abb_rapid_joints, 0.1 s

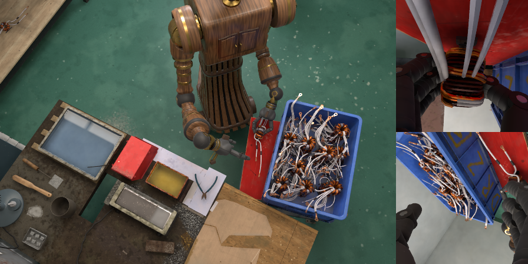R joints 24 11 101 55 -101 167, 595 -139 297, 23 68 -70, -76 -32 -56, 110, tips 0 -65 145, 23 63 147, 0 63 147, -23 63 147. L joints -21 -7 94 -127 42 9, 437 57 -1, 62 -58 -53, 69 72 2, 24, tips 0 20 142, 23 -27 146, 0 -22 146, -23 -26 146. Torso joints 804. Camera 1034 -360 1891, -35 4 -94, 29 95 -7
T_ROB_R: MoveAbsJ [24.2,10.7,101.2,54.7,-100.9,167.0], vmax, fine, tool0;
T_ROB_R: g_MoveTo 109.6;
T_ROB_R: Set_thumb [0.0,-64.5,145.2];
T_ROB_R: Set_index [23.0,63.3,146.8];
T_ROB_R: Set_middle [0.0,62.8,146.6];
T_ROB_R: Set_ring [-23.0,63.3,146.9];
T_ROB_L: MoveAbsJ [-20.6,-7.1,93.8,-126.5,42.0,9.2], vmax, fine, tool0;
T_ROB_L: g_MoveTo 24.2;
T_ROB_L: Set_thumb [0.0,20.3,141.8];
T_ROB_L: Set_index [23.0,-26.5,146.5];
T_ROB_L: Set_middle [0.0,-21.6,145.7];
T_ROB_L: Set_ring [-23.0,-25.9,146.2];
Set_torso [804.0];

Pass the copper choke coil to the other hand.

T_ROB_R: MoveAbsJ [23.9,11.4,101.6,55.3,-99.7,166.9], vmax, fine, tool0;
T_ROB_R: g_MoveTo 100.4;
T_ROB_R: Set_thumb [0.0,-60.5,145.2];
T_ROB_R: Set_index [23.0,61.3,146.8];
T_ROB_R: Set_middle [0.0,60.8,146.6];
T_ROB_R: Set_ring [-23.0,62.3,146.9];
T_ROB_L: MoveAbsJ [-23.0,-6.8,99.6,-127.3,45.6,13.3], vmax, fine, tool0;
T_ROB_L: g_MoveTo 9.3;
T_ROB_L: Set_thumb [0.0,-6.6,129.8];
T_ROB_L: Set_index [23.0,-5.7,140.3];
T_ROB_L: Set_middle [0.0,-6.2,140.4];
T_ROB_L: Set_ring [-23.0,-6.0,139.8];
